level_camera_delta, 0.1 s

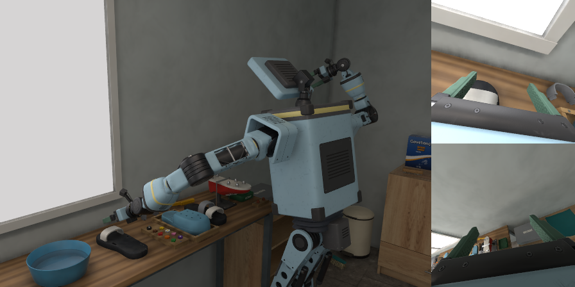R 541 98 2113, -76 49 42, 62 38 68, 110. L -415 647 1453, -68 47 57, 64 -1 77, 109. Base. Camera 1544, 0 22 98, 100 -1 0

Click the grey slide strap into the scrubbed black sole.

R500500500 L500501513498500498500
